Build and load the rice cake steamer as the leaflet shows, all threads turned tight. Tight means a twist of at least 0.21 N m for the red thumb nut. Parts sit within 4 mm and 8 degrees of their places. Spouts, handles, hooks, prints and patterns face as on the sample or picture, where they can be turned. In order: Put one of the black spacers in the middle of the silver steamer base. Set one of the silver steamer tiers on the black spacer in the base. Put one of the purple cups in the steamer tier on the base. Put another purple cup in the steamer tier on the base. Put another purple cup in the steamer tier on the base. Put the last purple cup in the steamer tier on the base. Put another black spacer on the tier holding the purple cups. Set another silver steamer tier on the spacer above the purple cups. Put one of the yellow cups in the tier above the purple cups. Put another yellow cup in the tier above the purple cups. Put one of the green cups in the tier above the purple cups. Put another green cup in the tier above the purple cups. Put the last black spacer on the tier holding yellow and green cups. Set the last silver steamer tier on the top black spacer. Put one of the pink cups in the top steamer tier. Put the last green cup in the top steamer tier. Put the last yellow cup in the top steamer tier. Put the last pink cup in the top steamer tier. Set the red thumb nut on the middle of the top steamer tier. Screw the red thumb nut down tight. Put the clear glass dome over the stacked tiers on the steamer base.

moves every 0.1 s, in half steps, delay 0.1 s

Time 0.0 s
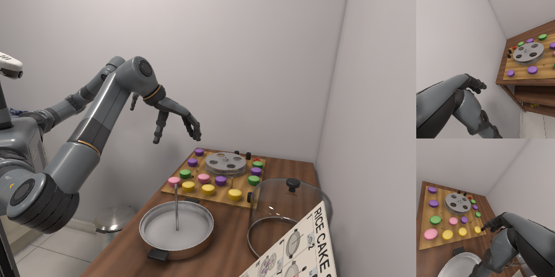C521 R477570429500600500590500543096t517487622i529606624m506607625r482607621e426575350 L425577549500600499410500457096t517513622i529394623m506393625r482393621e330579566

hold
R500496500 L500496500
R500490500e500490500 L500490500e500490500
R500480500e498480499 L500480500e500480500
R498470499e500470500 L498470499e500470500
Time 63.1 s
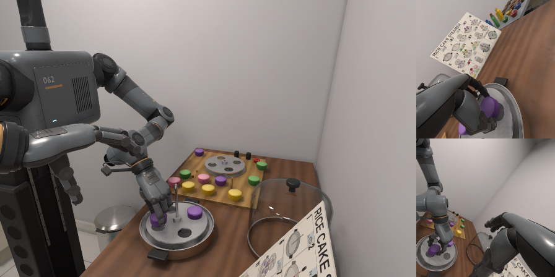C521 R455557350535587536560450562096t517487622i529606623m506607625r482607621e355577335 L466620399514599508435504576028t517484624i526426625m506455563r486458557e452578505

hold
L497508503
L495516503
L496518502
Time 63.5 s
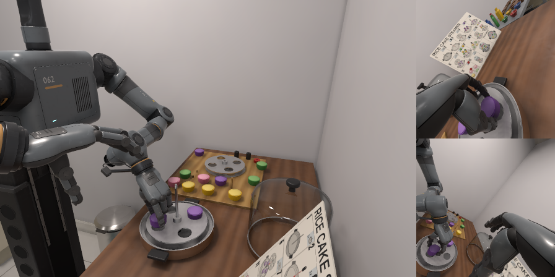C521 R455557350535587536560450562096t517487622i529606623m506607625r482607621e355577335 L466622400514599508435504576028t517484624i526426625m506455563r486457556e451579506

L499516502
L499512502
L500508500
L500504500
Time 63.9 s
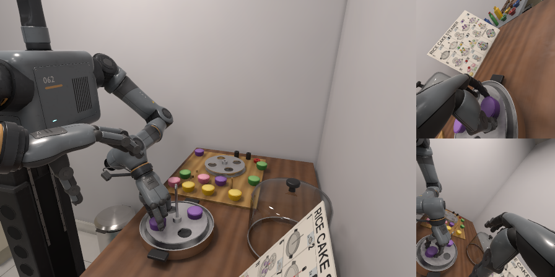C521 R455557350535587536560450562096t517487622i529606623m506607625r482607621e355577335 L466625400514599508435504576028t517484624i526426625m506455563r486457556e450580506

hold
hold
L500500500t501492499i499508499
Lt501497500i500503500
Lt500501500i500499500
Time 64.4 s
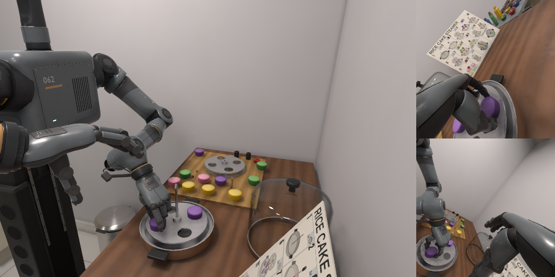C521 R455557350535587536560450562096t517487622i529606623m506607625r482607621e355577335 L465625400514599508435504576028t517485624i526425625m506455563r486457556e450580506

Lt500502500i500499500
Lt500502500i500499500
Lt500502500i500498500
Lt500505500i500494500m500501502r500501502
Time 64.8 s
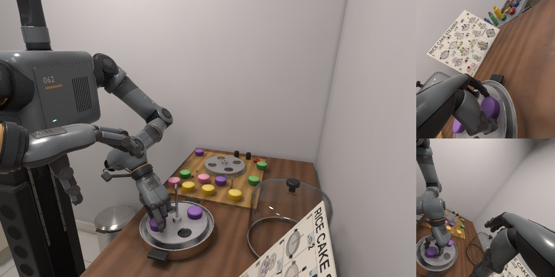C521 R455557350535587536560450562096t517487622i529606623m506607625r482607621e355577335 L465625400514599508435504576032t517487624i526423625m506455563r486457556e450580506

Lt500505500i501493500m500501505r500501505
Lm500500506r500501505
Lm500500506r500501505
Lm500500506r500501505
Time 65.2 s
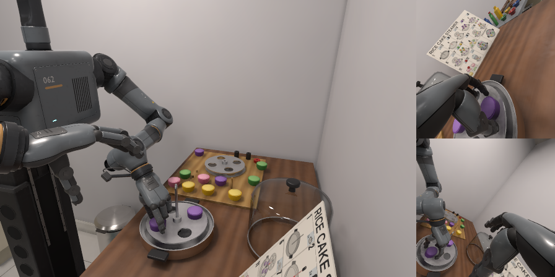C521 R455557350535587536560450562096t517487622i529606623m506607625r482607621e355577335 L465625400514599508435504576039t517492624i527417625m506455569r487458561e450580506

Lm500501505r500501504
Lr500501503
Lt500499500
L500496500
L500476500
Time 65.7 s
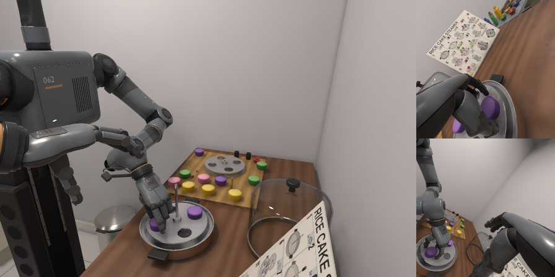C521 R455557350535587536560450562096t517487622i529606623m506607625r482607621e355577335 L465625400514599508435504576039t517492624i527417625m506457574r487460566e450580506

L500452500e517484496
L500426500
L502406501
L505396504
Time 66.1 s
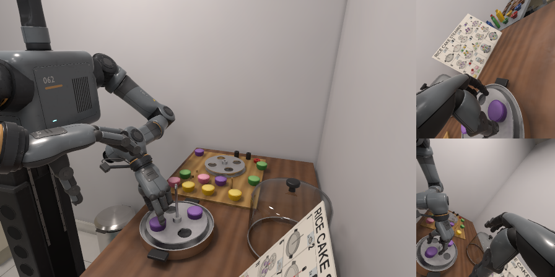C521 R455557350535587536560450562096t517487622i529606623m506607625r482607621e355577335 L466612400514599507435504576039t517492624i527416625m506457575r487460566e454576505

L509398514502498501500
L522410533502496501500e521470513
L536426550499492502500e516470536
L548454569499490502500
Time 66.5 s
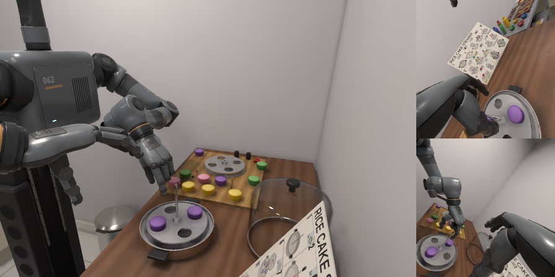C521 R455557350535586536560450562096t517487622i529606623m506607625r482607621e355577335 L468593403514599508434503575039t517492624i527416625m506457575r487460566e458571505

L558480583499490502500
L559504587500490503500
L558516586500490503500
L558522583499490502500
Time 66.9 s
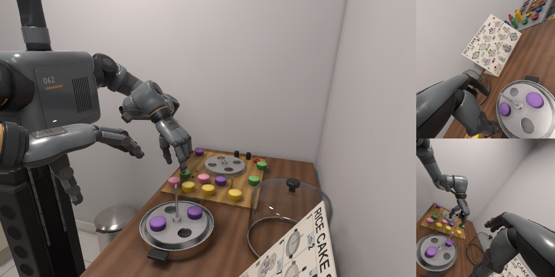C521 R455557350535586536560450562096t517487622i529606623m506607625r482607621e355577335 L482589422511599508427503569039t517492624i527416625m506457575r487460566e454567525

L558524583499488502500
L561522585499488502500
L558522586499490502500e463472563
L555522586499490502500e463470558
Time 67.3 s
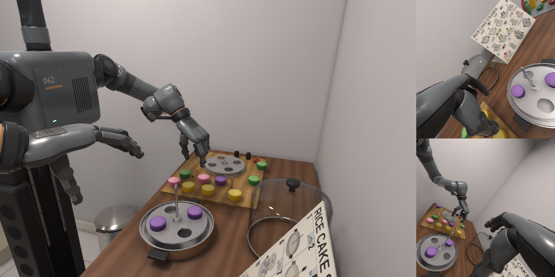C521 R455557350535586536560450562096t517487622i529606623m506607625r482607621e355577335 L495593441509599507422502562039t517492624i527416625m506457575r487460566e445563541

L552522589499488502500e461472554
L544524592499488502500e458472551
L534524594499488502500e456466550
L526524598499488502500e452464548
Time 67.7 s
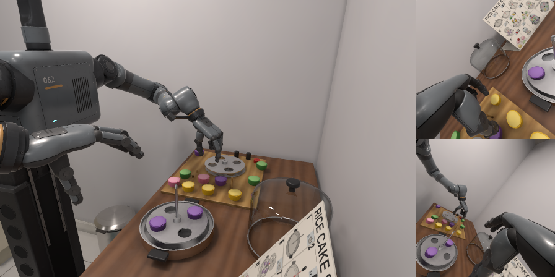C521 R455557350535586536560450562096t517487622i529606623m506607625r482607621e355577335 L505598458507600506417502556039t517492624i527416625m506457575r487460566e439558549

L516524600497488500500
L507524602497488500500
L497524601499488502500
L488524599497488503500
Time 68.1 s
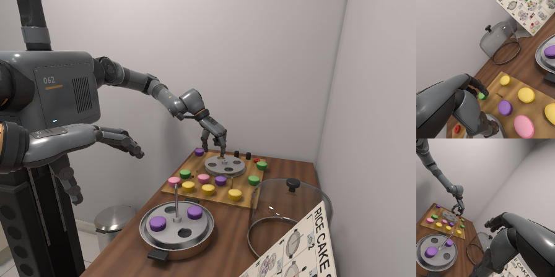C521 R455557350535586536560450562096t517487622i529606623m506607625r482607621e355577335 L509603480505600505413503548039t517492624i527416625m506457575r487460566e427549560

L481524598499490502500
L475524598499490502500
L472524598499488502500
L471526597497488503500
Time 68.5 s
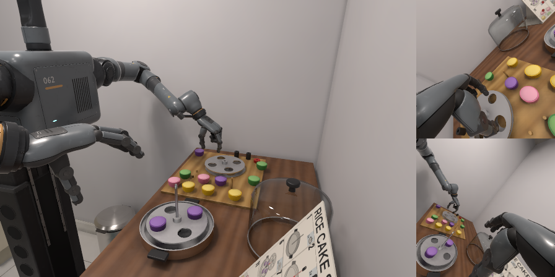C521 R455557350535586536560450562096t517487622i529606623m506607625r482607621e355577335 L505609502504600503409502541039t517492624i527416625m506457575r487460566e415535566

L471526597497490503500
L472526598499490502500
L472526598499488502500
L472526598497488503500
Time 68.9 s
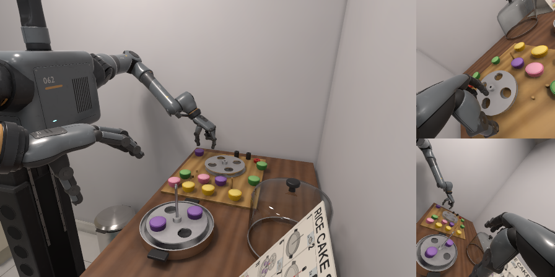C521 R455557350535586536560450562096t517487622i529606623m506607625r482607621e355577335 L499614526503600501405502532039t517492624i527416625m506457575r487460566e402526569

L473522594499490502500
L479518575500492503500e469504502
L485512551500494503500e475512502
L493506526e483514501
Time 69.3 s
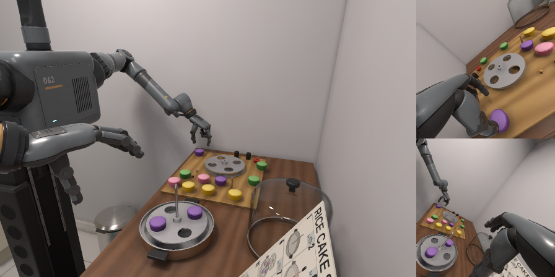C521 R455557350535587536560450562096t517487622i529606623m506607625r482607621e355577335 L494619545501600500403501525039t517492624i527416625m506457575r487460566e395525569

L498502509e489514501
hold
hold
hold
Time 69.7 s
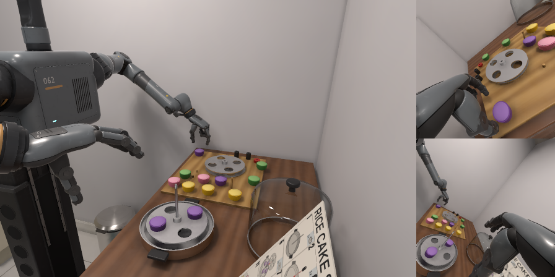C521 R455557350535587536560450562096t517487622i529606623m506607625r482607621e355577335 L493619547501600500403501524039t517492624i527416625m506457575r487460566e393527569

L494516495
L491532489
L494540492
L495542496
